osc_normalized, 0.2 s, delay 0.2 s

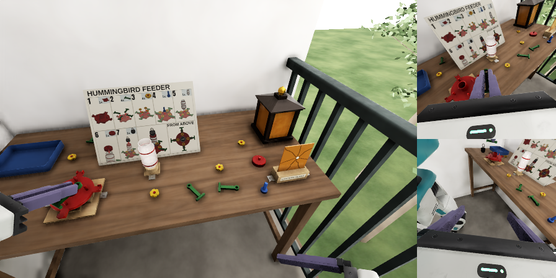R 274 -103 856, 14 81 -57, 99 -17 0, 128. L 358 436 931, 82 -16 -55, -19 -98 0, 11. Base. Head 13 40. Camera 153 19 1345, 75 17 -64, 22 -97 0

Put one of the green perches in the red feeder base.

[0.000, 0.000, 0.000, 0.000, 0.000, 0.000, -1.00, -0.013, 0.123, -0.085, 0.008, 0.015, 0.235, 1.00, 0.000, 0.000, 0.000, 0.000, 0.000]
